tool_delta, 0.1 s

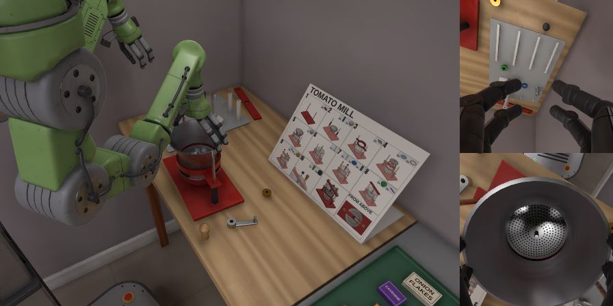R -102 606 776, 0 100 0, -87 0 49, 126, tips 19 -87 138, 18 87 138, -18 88 137, -18 -88 138. L -305 492 1064, 22 95 22, -73 1 69, 36, tips 18 26 146, 18 -26 147, -18 -26 147, -18 26 147. Base. Camera 794, 0 65 76, 100 0 0

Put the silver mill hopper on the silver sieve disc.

R500500504500500500500t499525509i501467511m501463512r501535512 L500500500500500500499t500500500i500500500m500500500r500499500 B500500500
